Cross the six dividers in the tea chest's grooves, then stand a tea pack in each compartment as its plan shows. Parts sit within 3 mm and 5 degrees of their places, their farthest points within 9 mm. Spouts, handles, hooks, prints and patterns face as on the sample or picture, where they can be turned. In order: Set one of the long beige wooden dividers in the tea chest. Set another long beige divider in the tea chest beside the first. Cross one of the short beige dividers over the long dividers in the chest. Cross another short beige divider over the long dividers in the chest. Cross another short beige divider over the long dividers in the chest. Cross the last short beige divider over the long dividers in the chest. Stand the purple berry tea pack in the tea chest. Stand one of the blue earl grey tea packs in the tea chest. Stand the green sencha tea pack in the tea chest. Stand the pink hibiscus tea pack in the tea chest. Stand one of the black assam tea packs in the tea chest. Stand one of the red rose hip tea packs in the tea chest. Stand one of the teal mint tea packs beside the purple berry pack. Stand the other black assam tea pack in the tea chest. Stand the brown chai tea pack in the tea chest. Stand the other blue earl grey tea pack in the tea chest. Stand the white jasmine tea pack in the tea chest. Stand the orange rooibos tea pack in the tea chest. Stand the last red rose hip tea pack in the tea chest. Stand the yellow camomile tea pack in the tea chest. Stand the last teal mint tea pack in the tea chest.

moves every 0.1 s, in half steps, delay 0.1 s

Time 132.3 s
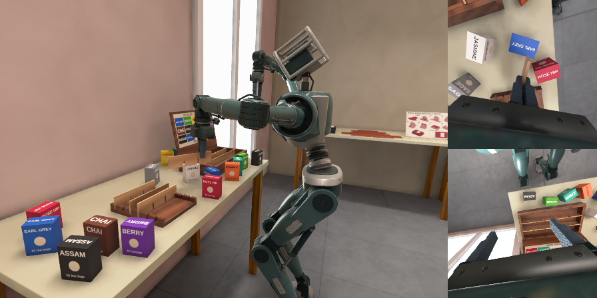C513 R547505614500600500464500407110e603470660 L480567500499600501556501417004e518514435

L530500606499526502500
L531500608501528503500e440476567
L531500608502528501500e443470577
L532500607502526501500
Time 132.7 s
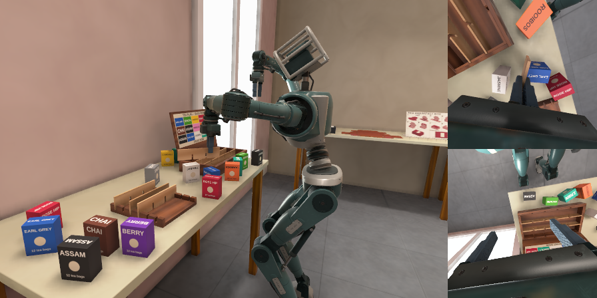C513 R547505614500600500464500407110e603470660 L487567523498600501539502408004e506509450

L531500608502528501500
L531500608499528502500
L529500608499528502500
L529500608501526503500
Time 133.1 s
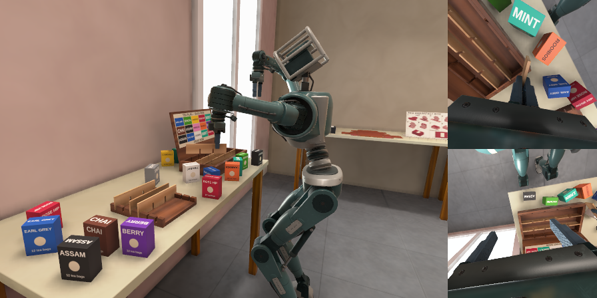C513 R547505614500600500464500407110e603470660 L494567546497600501519501402004e496506471

L529500608502526501500e477488605
L530500606499528502500
L532500607499528502500
L532500607501528503500
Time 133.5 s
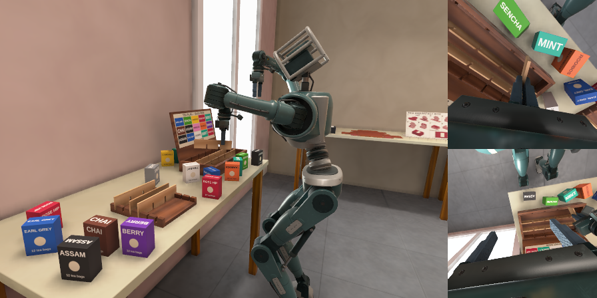C513 R547505614500600500464500407110e603470660 L500567569496600501498501400004e492504495

L530500606502526501500
L529500608501526503500
L530502606501528503500
L530506606501528503500e531504602
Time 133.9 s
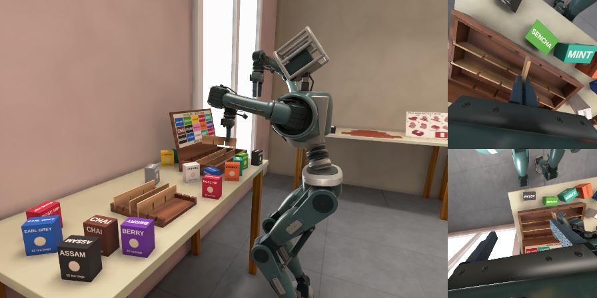C513 R547505614500600500464500407110e603470660 L507567592496600502478501402004e496506518

L528514605499526502500
L525524595499526502500
L520534572501522503500
L511538545501516503500
